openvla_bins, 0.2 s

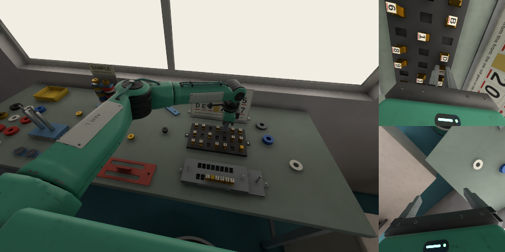R 601 93 379, 1 70 71, -70 -50 50, 110. L 175 8 733, 0 70 72, 18 -71 69, 15. Base. Camera 569, 0 -70 -72

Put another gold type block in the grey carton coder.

128 128 128 128 128 128 255 128 124 123 129 129 127 21 128 128 128
